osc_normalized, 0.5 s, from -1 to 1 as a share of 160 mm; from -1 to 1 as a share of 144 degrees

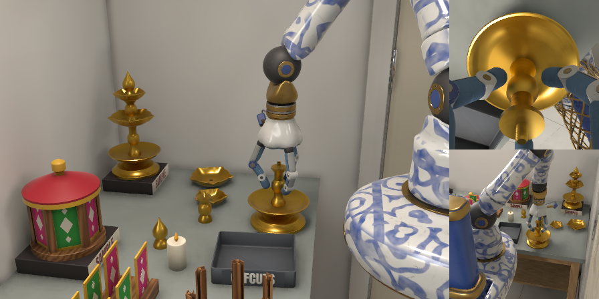R 368 -150 95, 0 0 -100, -100 -8 0, 39, tips 0 -27 146, 24 14 146, -24 14 147. Base. Camera 237 842 555, 23 -91 -36, -97 -24 -2

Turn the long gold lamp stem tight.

[0.008, 0.001, -0.002, 0.000, 0.000, 0.000, 0.56, 0.000, 0.031, 0.000, -0.024, -0.011, 0.001, 0.025, -0.012, 0.000, 0.000, 0.000, 0.000]
